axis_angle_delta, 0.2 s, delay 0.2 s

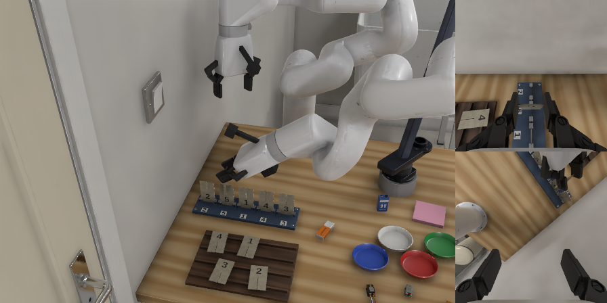R 281 -368 1068, 12 10 -99, 99 -11 11, 89. L 409 -238 932, 46 -66 -60, -82 -57 0, 39. Camera 1043 589 1740, -49 -64 -58, -78 63 -4

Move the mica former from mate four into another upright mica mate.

left position: 0.0 0.0 -1.0; rotation: -0.89 -0.06 -0.46 0.1; gripper: 2.4
